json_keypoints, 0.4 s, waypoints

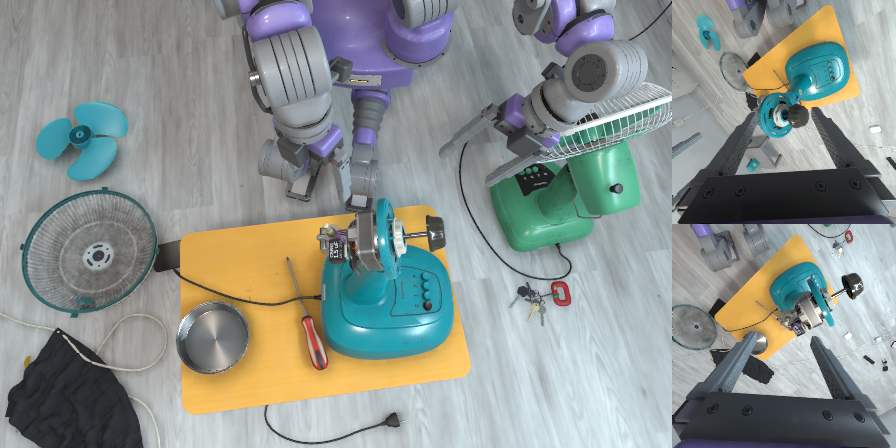R 457 89 881, -2 9 -100, 42 90 7, 80. L 367 305 851, 11 -44 -89, 10 90 -43, 80. Camera 810 194 1548, -39 -9 -92, -22 97 0
{"right": {"points": [459.4, 78.2, 1000.2, 436.0, 43.5, 877.2, 478.3, 133.8, 884.3]}, "left": {"points": [354.3, 357.7, 958.2, 372.6, 350.1, 829.7, 362.2, 260.3, 872.5]}}

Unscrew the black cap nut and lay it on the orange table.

{"right": {"points": [459.0, 136.9, 960.5, 416.2, 125.6, 838.3, 492.2, 190.1, 846.6]}, "left": {"points": [379.2, 405.1, 871.0, 413.6, 344.9, 761.0, 390.2, 280.9, 834.2]}}
